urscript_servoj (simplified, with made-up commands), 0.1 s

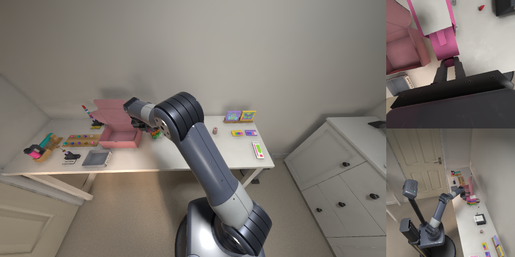R joints -46 50 60 -12 60 49, 510 411 178, 25 1 -97, 3 -100 0, 19. Torso joints 529. Base. Head 0 49. Camera 19 155 751, 66 0 -75, 0 -100 0
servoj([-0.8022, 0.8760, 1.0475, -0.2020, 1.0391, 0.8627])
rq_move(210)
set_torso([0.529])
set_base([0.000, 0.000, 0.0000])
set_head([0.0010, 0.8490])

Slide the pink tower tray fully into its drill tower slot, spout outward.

servoj([-0.7765, 0.9172, 0.9730, -0.1972, 1.0654, 0.8318])
rq_move(255)
set_head([0.0040, 0.8498])
